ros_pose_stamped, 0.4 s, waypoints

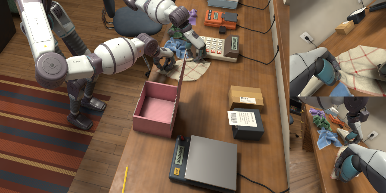R 645 -14 768, 1 1 -100, 57 82 1, 1, tips 23 53 148, 29 72 151, 6 76 152. L 771 135 767, 2 0 -100, -100 5 -2, 2, tips 23 -52 149, 29 -71 151, 6 -76 152. Base. Camera 1004 -1024 1743, -28 60 -75, 91 42 0
right_pose: {position: {x: 0.6452, y: -0.0138, z: 0.7675}, orientation: {x: 0.301, y: 0.954, z: 0.006, w: 0.001}}
right_gripper: {position: 0.0010}
right_thumb: {thumb_x: 0.0230, thumb_y: 0.0526, thumb_z: 0.1480}
right_index: {index_x: 0.0294, index_y: 0.0718, index_z: 0.1514}
right_middle: {middle_x: 0.0058, middle_y: 0.0764, middle_z: 0.1519}
left_pose: {position: {x: 0.7708, y: 0.1351, z: 0.7674}, orientation: {x: -0.689, y: 0.724, z: -0.008, w: 0.007}}
left_gripper: {position: 0.0019}
left_thumb: {thumb_x: 0.0229, thumb_y: -0.0516, thumb_z: 0.1485}
left_index: {index_x: 0.0295, index_y: -0.0714, index_z: 0.1515}
left_middle: {middle_x: 0.0060, middle_y: -0.0763, middle_z: 0.1522}
base: {forward: 0.0000, left: 0.0000, turn_left: 0.000}

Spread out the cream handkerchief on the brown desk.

right_pose: {position: {x: 0.6455, y: -0.0145, z: 0.7645}, orientation: {x: 0.302, y: 0.953, z: 0.005, w: 0.000}}
right_gripper: {position: 0.0131}
right_thumb: {thumb_x: 0.0217, thumb_y: 0.0432, thumb_z: 0.1523}
right_index: {index_x: 0.0302, index_y: 0.0759, index_z: 0.1542}
right_middle: {middle_x: 0.0058, middle_y: 0.0764, middle_z: 0.1539}
left_pose: {position: {x: 0.7711, y: 0.1352, z: 0.7645}, orientation: {x: -0.689, y: 0.724, z: -0.006, w: 0.007}}
left_gripper: {position: 0.0140}
left_thumb: {thumb_x: 0.0215, thumb_y: -0.0414, thumb_z: 0.1519}
left_index: {index_x: 0.0295, index_y: -0.0772, index_z: 0.1540}
left_middle: {middle_x: 0.0060, middle_y: -0.0754, middle_z: 0.1534}
base: {forward: -0.0001, left: -0.0001, turn_left: 0.000}
